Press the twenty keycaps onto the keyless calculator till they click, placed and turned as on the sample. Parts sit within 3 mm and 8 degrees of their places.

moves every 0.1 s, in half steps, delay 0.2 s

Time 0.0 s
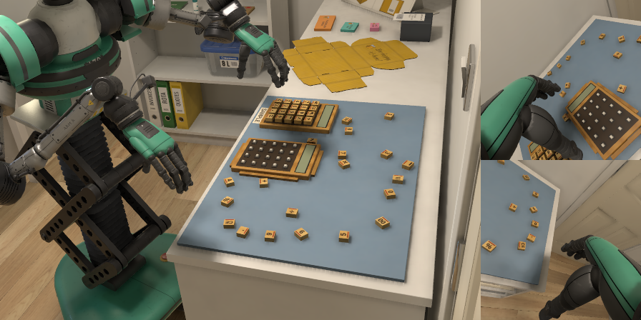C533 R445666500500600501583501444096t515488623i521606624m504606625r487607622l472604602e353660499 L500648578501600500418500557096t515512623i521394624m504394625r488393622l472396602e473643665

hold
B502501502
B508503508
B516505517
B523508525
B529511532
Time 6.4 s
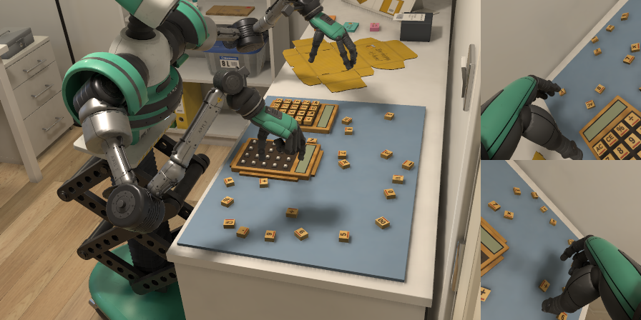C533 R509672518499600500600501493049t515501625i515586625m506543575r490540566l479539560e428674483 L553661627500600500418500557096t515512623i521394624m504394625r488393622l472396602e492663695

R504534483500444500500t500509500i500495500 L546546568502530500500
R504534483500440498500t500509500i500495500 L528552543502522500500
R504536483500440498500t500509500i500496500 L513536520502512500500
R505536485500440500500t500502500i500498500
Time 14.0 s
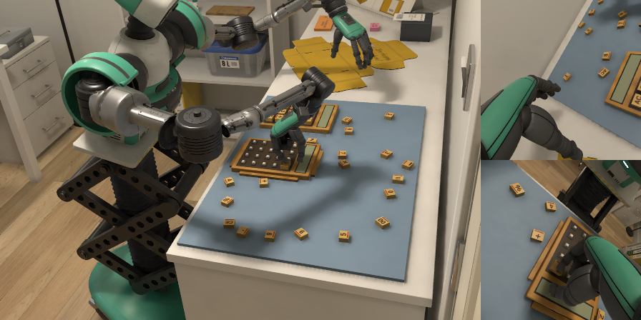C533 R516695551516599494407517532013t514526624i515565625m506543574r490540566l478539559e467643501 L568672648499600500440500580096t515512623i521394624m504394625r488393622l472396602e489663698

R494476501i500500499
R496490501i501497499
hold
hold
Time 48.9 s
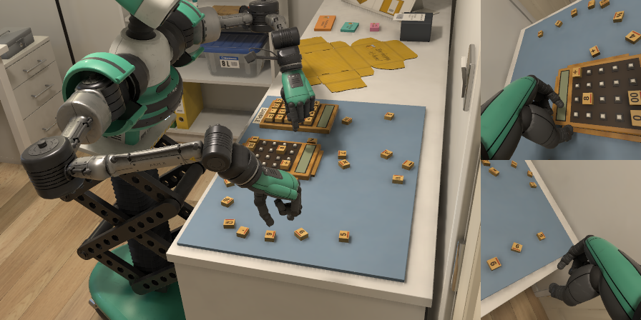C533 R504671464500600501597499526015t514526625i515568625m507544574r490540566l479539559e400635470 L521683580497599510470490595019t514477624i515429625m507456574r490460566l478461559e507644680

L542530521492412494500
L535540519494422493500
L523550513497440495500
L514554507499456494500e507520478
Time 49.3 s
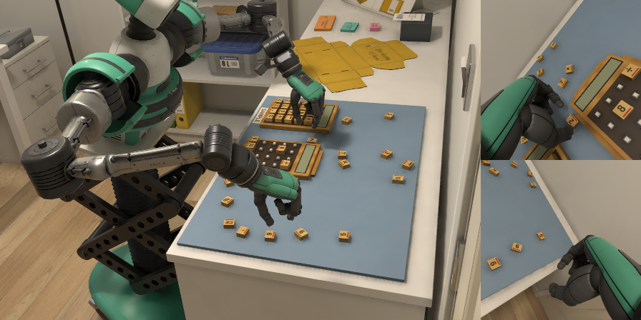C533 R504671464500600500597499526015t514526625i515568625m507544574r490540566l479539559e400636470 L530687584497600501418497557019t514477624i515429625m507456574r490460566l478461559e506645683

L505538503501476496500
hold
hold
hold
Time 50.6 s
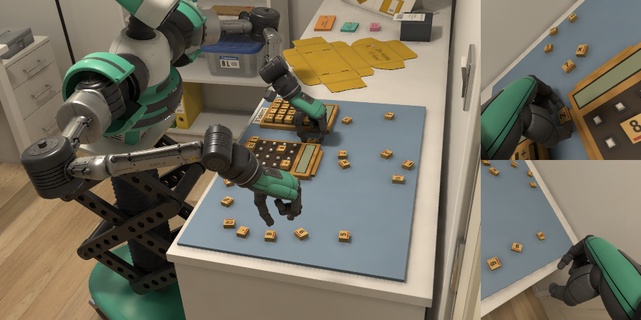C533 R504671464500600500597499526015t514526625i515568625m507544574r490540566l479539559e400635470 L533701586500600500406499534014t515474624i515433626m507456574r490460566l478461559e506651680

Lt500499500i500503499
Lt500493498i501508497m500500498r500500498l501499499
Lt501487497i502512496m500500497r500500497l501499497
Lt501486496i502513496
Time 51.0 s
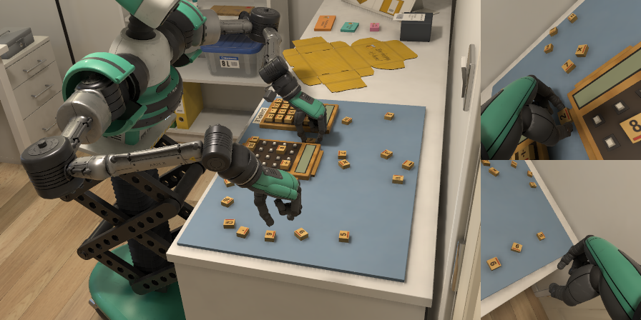C533 R504671464500600500597499526015t514526625i515568625m507544574r490540566l479539559e400635470 L533701586500600500406500534012t515473624i515436626m507456574r490460566l478461559e506651680

Lt501486496m500500497r500500497
Lt501486496i502513496m500500497r500500497l500500498
L498494498500502500500m500500497l500500498
L489468496500518500500m500500497r500500497l500499498
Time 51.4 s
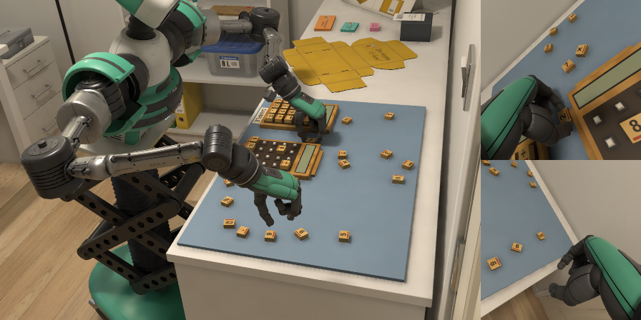C533 R504671464500600500597499526015t514526625i515568625m507544574r490540566l479539559e400635470 L533701586500600500406499534010t515472624i515437625m507456571r490460563l479460556e506651680

L478440495500536500500
L459434489500556502500m500500497r500499497l500499498
L441444485500572502500e488470527
L428462481500586502500m500500497r500499498l500499498e489476523
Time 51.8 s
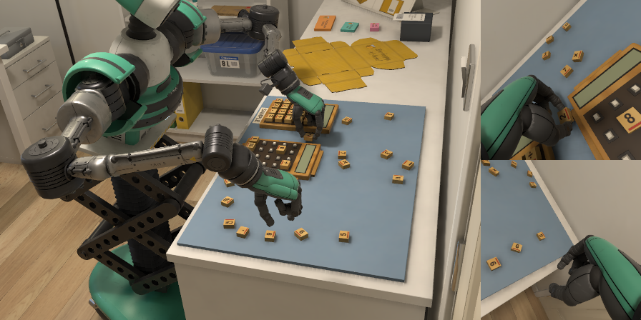C533 R504671464500600501597499526015t514526625i515568625m507544574r490540566l479539559e400635470 L531695585500600501411499546010t515471624i515437625m507456568r490460560l479460554e506649682

L419476479501594504500
L415490476503598503500m500499497r499499498
L415500476502596502500
L423514478500588502500
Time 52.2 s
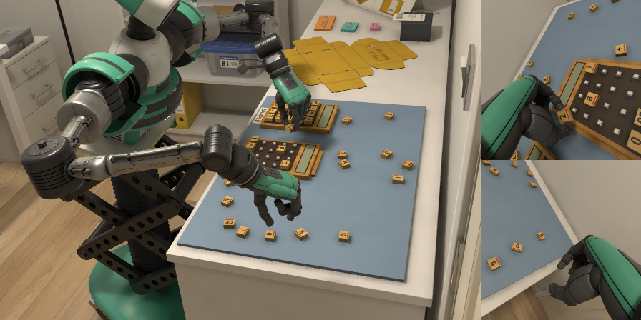C533 R504671464500600501597500526015t514526625i515568625m507544574r490540566l479539559e400636470 L516687582499600502451498587010t515471624i515437625m507456564r490459557l478459552e504644687

L435526484500578502500
L455536490500560502500
L472540494500542502500e508516480
L485526497500524502500
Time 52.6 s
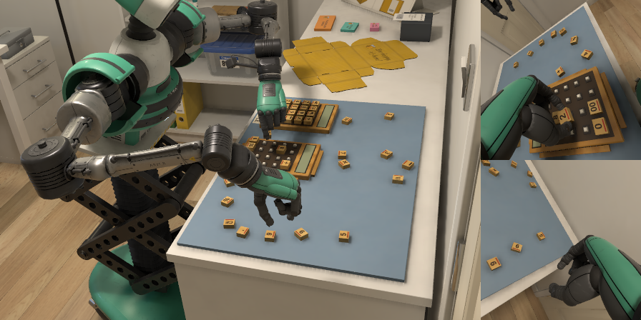C533 R504671464500600500597499526015t514526625i515568625m507544574r490540566l479539559e400636470 L501689577501600504513496599011t515471624i515437625m507455562r490458556l478458551e506647682

L494510499
hold
L500500500
hold
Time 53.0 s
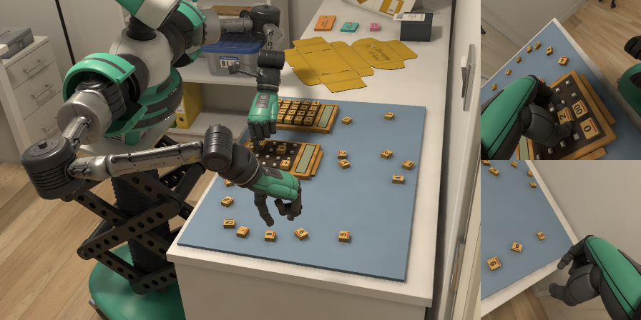C533 R504671464500600500597499526015t514526625i515568625m507544574r490540566l479539559e400636470 L497694576501600504533496594011t515471624i515437625m507455562r490458556l478458551e507649679

L502506498502498500500
L501512496502496498500t501490497i501510497r500499500
L500510498t500497499i500503499
L500506500t500501500i500499500r500501500
Lt500501500i500499500r500501500
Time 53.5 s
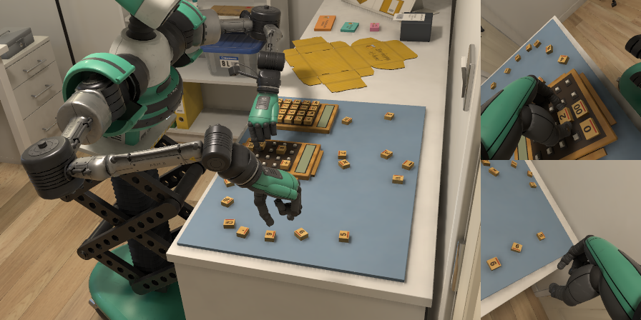C533 R504671464500600500597499526015t514526625i515568625m507544574r490540566l479539559e400636470 L497696576502600505531495595011t515471624i515437625m507455562r490458556l478458551e507649679

Lt500502500i500498500
Lt500502500i500498500
L500498500502500500500t500503500i500498500
L500488500504500499500t500501500i500497500m500501503r500500502l500501501
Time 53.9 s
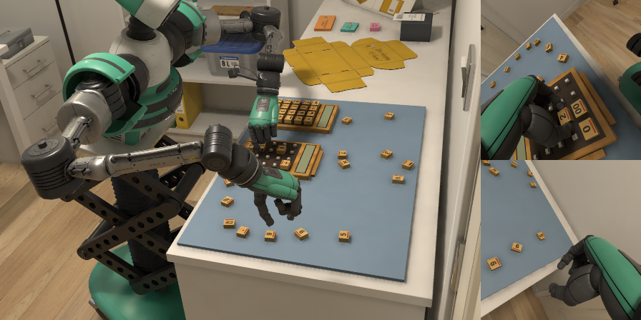C533 R504671464500600500597499526015t514526625i515568625m507544574r490540566l479539559e400636470 L497697576502600505531495595014t515474624i515435625m507455562r490459556l478458551e507650679

L498478502506500499500t500501500m500501506l500502504
L503476512510500498500i500498500r500501506l500501503
L507482521513502495500m499500506r500501504l501501506
L509490523513502495500m499500506
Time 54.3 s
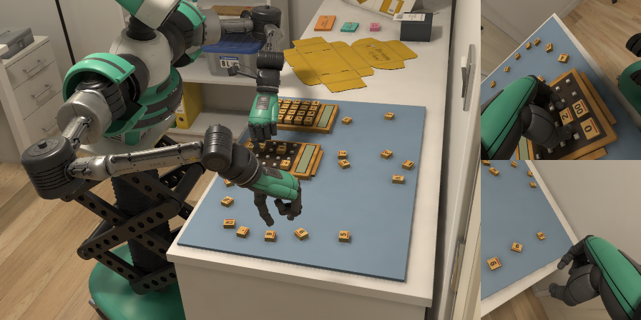C533 R504671464500600500597499526015t514526625i515568625m507544574r490540566l479539559e400636470 L497694576502600507531492595017t515476624i515431625m507456565r490459558l478459553e508649678

L507498521511500495500m500500502r500500502l501501504
L503504514m500500502r500500502
L501508506m500500502r500500502
L500512500r500500502
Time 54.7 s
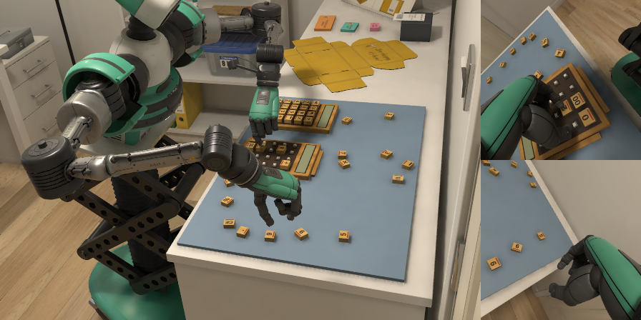C533 R504671464500600500597499526015t514526625i515568625m507544574r490540566l479539559e400636470 L499692581506599516531483594018t515476624i515430625m506456572r490460562l479461558e508646678

L500518500r500500502
L500524500m500500501
L501526504i499497501
L501526506i499495502
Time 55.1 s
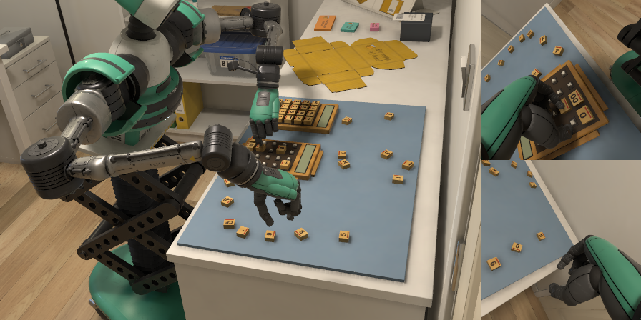C533 R504671464501600500597499526015t514526625i515568625m507544574r490540566l479539559e400636470 L499694581506599516531483594016t515476624i515433624m506456574r490460565l479461559e508647678

L502522508i499493503
L502508508i499491503
L502492508i499490503
L500480502i499490502
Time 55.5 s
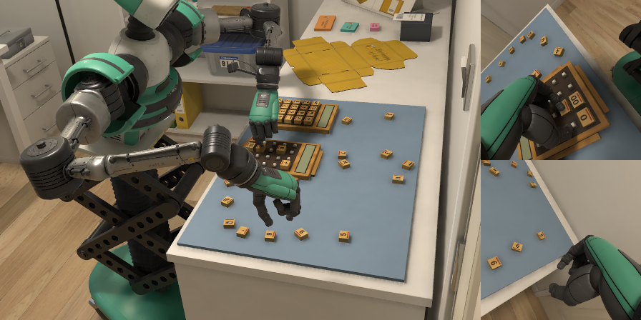C533 R504671464501600501597499526015t514526625i515568625m507544574r490540566l479539559e399636470 L499694580506599514531485594015t515476624i515436624m506456574r490460566l479461559e508647678

L499472496e506482488
L497478497i500501499e503484495
Li500504499
Li500505499
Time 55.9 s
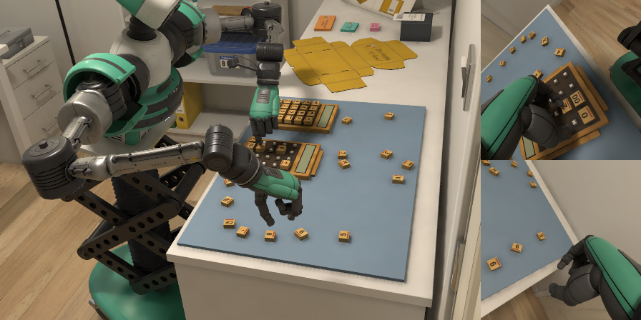C533 R504671464500600500597500526015t514526625i515568625m507544574r490540566l479539559e400636470 L499691581506599516531483594020t515476624i514425627m506456574r490460566l479461559e509645678

hold
L504498499500498500500i500503500
L511484495498486500500t501497500i501505499
L525472492498468500500t500500501i500501500
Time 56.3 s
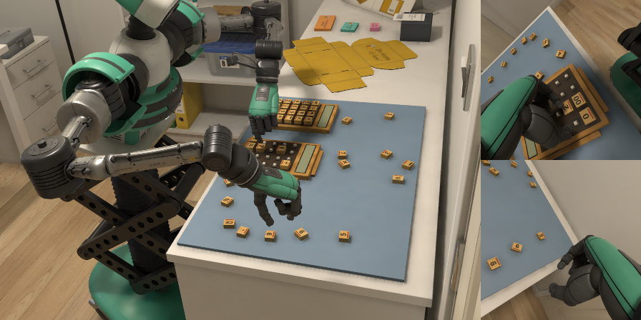C533 R504671464500600500597499526015t514526625i515568625m507544574r490540566l479539559e399635470 L499690581506598516531483593018t515476624i515429626m506456574r490460566l479461559e509645677

L546470487496450501500t500498500i500504499
L568476483494436501500t500501500i500499500
L585484479492424500500i500499500
L597490476491416498500e506488488
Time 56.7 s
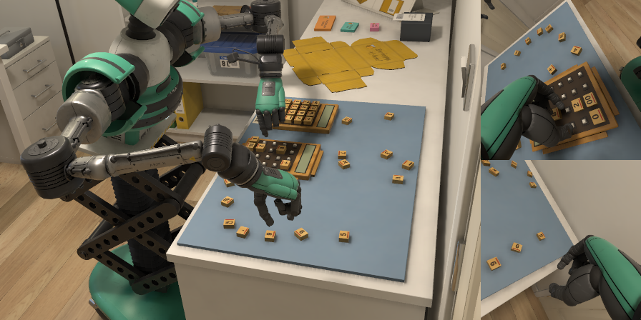C533 R504671464500600500597499526015t514526625i515568625m507544574r490540566l479539559e400635470 L504685579502599516511484598016t515475624i515432625m506456574r490460566l479461559e509643678

L604498472491412496500e511488477
L610506471492408492500e516494462
L606518472494410491500e519502449
L599522474494414491500e518506443
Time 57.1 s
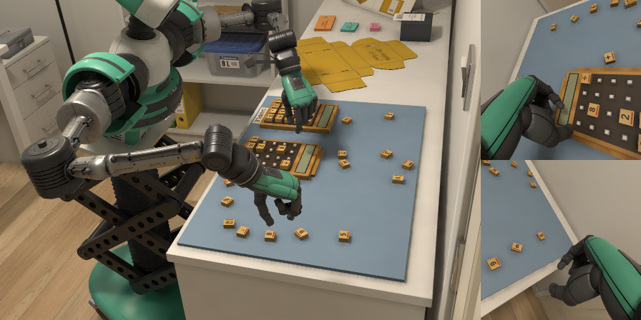C533 R504671464500600500597499526015t514526625i515568625m507544574r490540566l479539559e400635470 L523683574495599509454490588016t515475624i515432625m506456574r490460566l479461559e510641675

L583532477496422491500e516512437
L567538481498432490500e513516438
L546548487498448492500e507520449
L527548492499464494500
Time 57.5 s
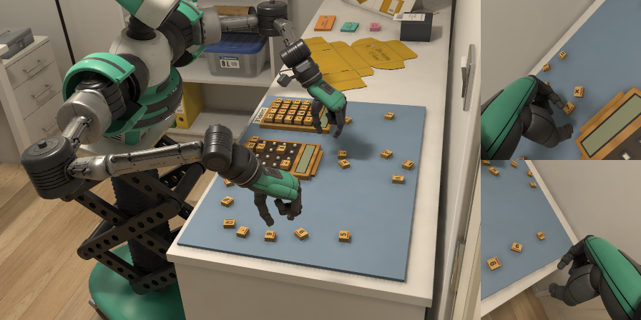C533 R504671464500600500597499526015t514526625i515568625m507544574r490540566l479539559e399635470 L544687568496600502411496546017t515475624i515431625m506456574r490460566l479461559e513642664

L512532497499480496500
hold
L500500500
hold
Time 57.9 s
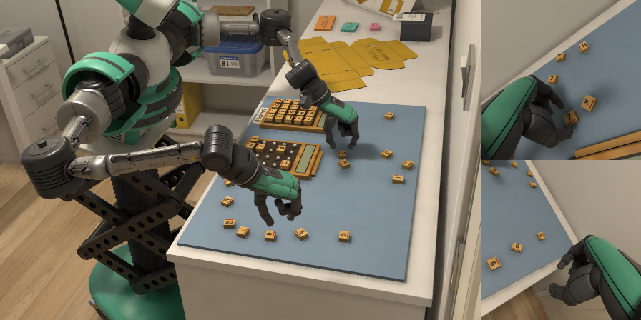C533 R504671464500600500597499526015t514526625i515568625m507544574r490540566l479539559e399635470 L551696566500600500402500519017t515475624i515431625m506456574r490460566l479461559e514646656

L498502500
L498512500502502500500
L498522498
L498524498
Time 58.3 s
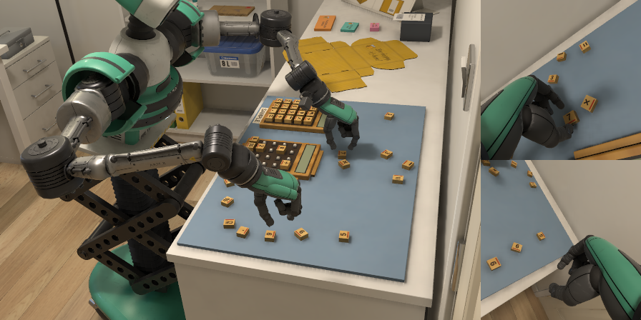C533 R504671464500600500597499526015t514526625i515568625m507544574r490540566l479539559e399635470 L551696566500600500402500519017t515475624i515431625m506456574r490460566l479461559e514646656

L498520500
L500512502
hold
hold
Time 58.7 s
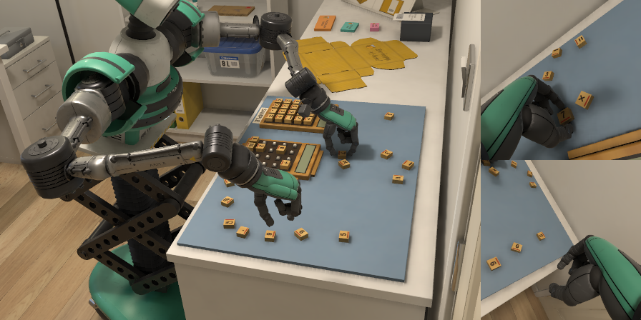C533 R504671464500600500597499526015t514526625i515568625m507544574r490540566l479539559e399635470 L551701566500600501402500519017t515475624i515431625m506456574r490460566l479461559e514648655

Lt500498500i500502500
Lt500496500i500504500
hold
L498500500t500496500i500504500
Lt500497500i500504500
Lt500497500i500504500
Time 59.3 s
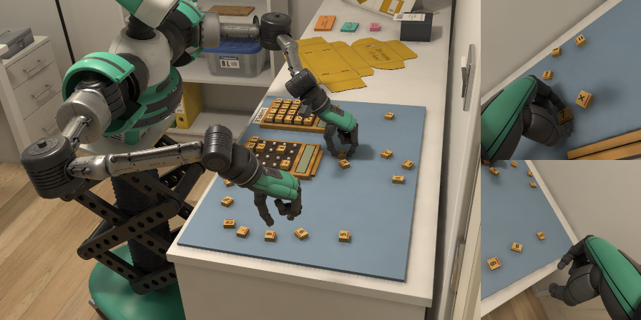C533 R504671464500600500597499526015t514526625i515568625m507544574r490540566l479539559e399635470 L551701566500600501402500519012t515472624i515434625m506456574r490460566l479461559e514648655

L500500500t500499500i499500500
Lt500496499i500505499m500500499
Lt501491498i502510497m500500497r500500497l500500498
Lt501487496i502514495l501500497
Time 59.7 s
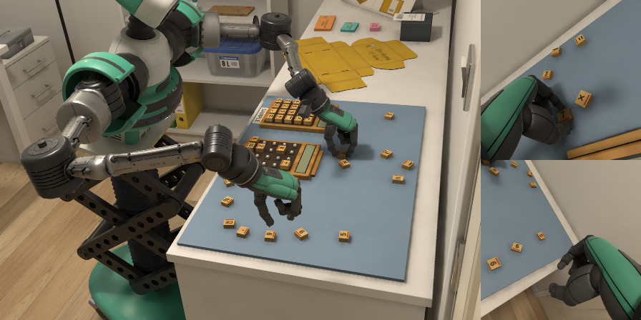C533 R504671464500600500597499526015t514526625i515568625m507544574r490540566l479539559e399635470 L551701566500600501402500519009t515471624i515437626m506456574r490460566l479461559e514648655

Lm500500497r500500497
Lt501486496i502513496m500500497r500500497l501499497
L498494500m500500497r500500497
L485468505500502502500m500500497l500500498
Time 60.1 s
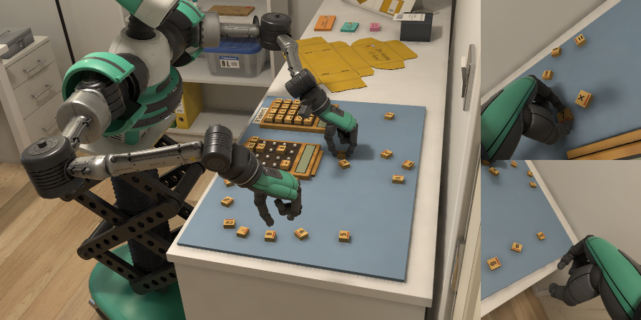C533 R504671464500600500597499526015t514526625i515568625m507544574r490540566l479539559e399635470 L551701566500600501402500519007t515470624i515439625m506456571r490460563l479461557e514648655

L468442511500504502500m500500497r500499497l500500498
L443438521500508502500e499470531
L421452530500508502500m500500497r500499497l500499498e497474540
L404468538501510504500e493484543
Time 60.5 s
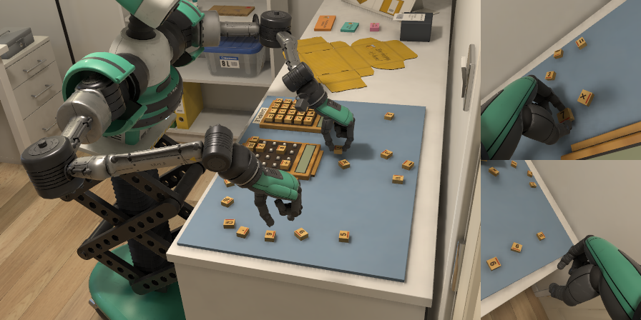C533 R504671464500600501597499526015t514526625i515568625m507544574r490540566l479539559e399635470 L548695567500600501402499521007t515469624i516438625m507456568r490460560l479461554e514646657

L396484540501510504500m500500497r500499498l500499498e491494541
L400500537501510506500e491502533
L411514532501508506500e492508526
L436528525503506503500m500499499r499498499l500499499e494512518
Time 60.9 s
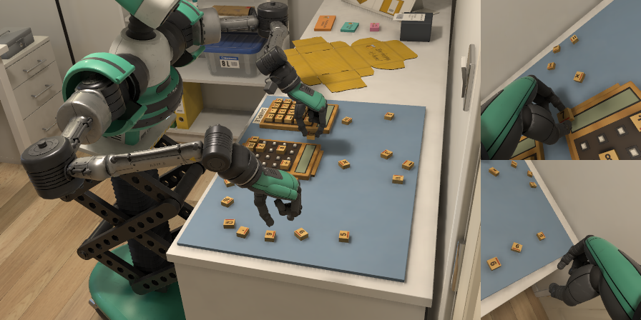C533 R504671464500600501597499526015t514526625i515568625m507544574r490540566l479539559e400635470 L529688574498600501404498527007t515469624i516438625m507456565r490459557l478459552e513642666

L458532516502506502500
L479524507
hold
L500500500
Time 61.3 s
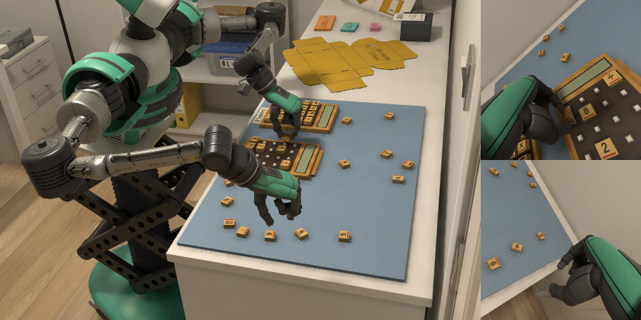C533 R504671464500600501597499526015t514526625i515568625m507544574r490540566l479539559e399635470 L515693579497600502405496532007t515469624i516438625m507455563r490457556l478458551e511644670

hold
hold
L500506500498498500500
L500512500498494500500t501489497i501510497
L500510500t500496499i500503499
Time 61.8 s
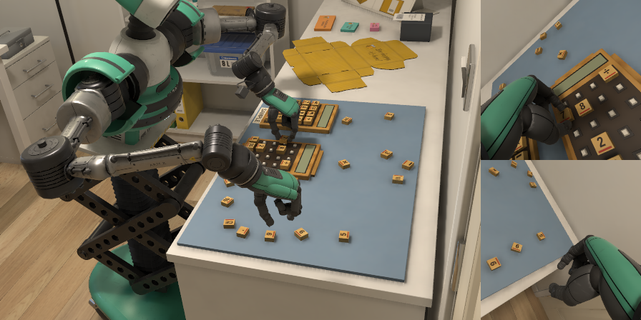C533 R504671464500600500597499526015t514526625i515568625m507544574r490540566l479539559e399635470 L514694580496600502406496533008t515469624i516438625m507455563r490457555l478458551e511645670

L500506498t500501500i500499500
Lt500502500i500499500
Lt500502500i500499500
Lt500502500i500498500
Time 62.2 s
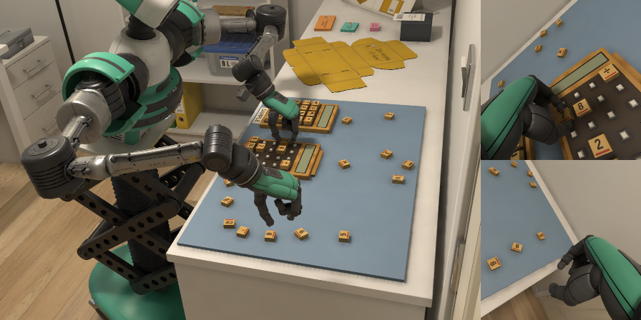C533 R504671464500600500597499526015t514526625i515568625m507544574r490540566l479539559e399635470 L514696579496600501405496530010t515470624i515437625m507455563r490457556l478458551e511646670

Lt500502500i500497500
L500488502501500504500i500497500m500500502r500501501l500501501
L498478502501502506500m500501505r500501502
L491478504503502512500t500501500m500502507r500502506l500501504
